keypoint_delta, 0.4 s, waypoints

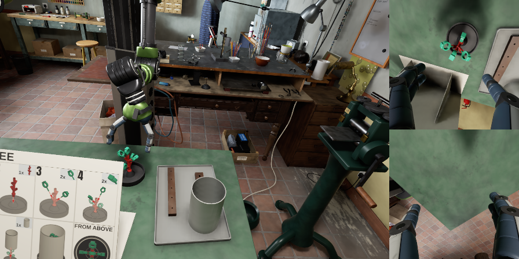R -743 428 562, 0 100 -1, -53 -1 -85, 126, tips 0 -75 146, 12 74 147, -12 74 147. L -180 460 570, -23 93 -28, 97 24 -1, 108, tips 0 64 146, 12 -62 147, -12 -62 147. Base. Camera 631, 5 56 83, 100 -9 0

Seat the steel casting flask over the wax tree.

R500500499 L617468397544486479517534570t500510499i500488499m500490499 B500500500
